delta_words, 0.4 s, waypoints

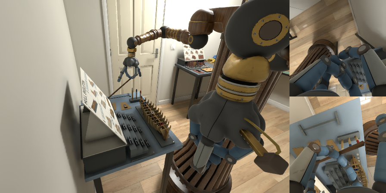R -105 438 1097, -5 100 -8, 77 -1 -64, 0, tips 0 -9 163, 126 0 172, 0 10 163, -127 0 171. L 161 287 213, 1 100 0, -73 1 -68, 4, tips 0 17 166, -25 0 113, -1 -7 177, 15 0 151. Base. Camera 645, 2 49 87, 100 -4 0

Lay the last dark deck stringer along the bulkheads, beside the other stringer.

R right 52 up 15 near 45 tipnear 1 ccw 17t500511490i494500504m500483486r507500504 L down 1 open 1t500501503i499500501m500499499r502500498 B500500500
